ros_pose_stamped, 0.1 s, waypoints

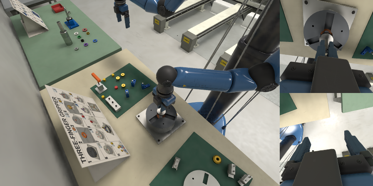R 243 -704 226, 0 0 -100, 0 -100 0, 94. L 431 -76 143, 0 0 -100, 0 -100 0, 11. Base. Camera 698 161 763, -31 -49 -82, -81 58 -5
right_pose: {position: {x: 0.2430, y: -0.7041, z: 0.2262}, orientation: {x: -1.000, y: 0.000, z: 0.001, w: 0.000}}
right_gripper: {position: 0.0940}
left_pose: {position: {x: 0.4311, y: -0.0761, z: 0.1429}, orientation: {x: -1.000, y: 0.000, z: 0.000, w: 0.002}}
left_gripper: {position: 0.0112}
base: {forward: 0.0000, left: 0.0000, turn_left: 0.000}

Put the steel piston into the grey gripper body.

right_pose: {position: {x: 0.2422, y: -0.7035, z: 0.2272}, orientation: {x: -1.000, y: 0.000, z: 0.000, w: 0.000}}
left_pose: {position: {x: 0.4309, y: -0.0752, z: 0.1400}, orientation: {x: -1.000, y: 0.000, z: 0.000, w: 0.000}}
left_gripper: {position: 0.0085}
base: {forward: 0.0001, left: -0.0005, turn_left: 0.000}
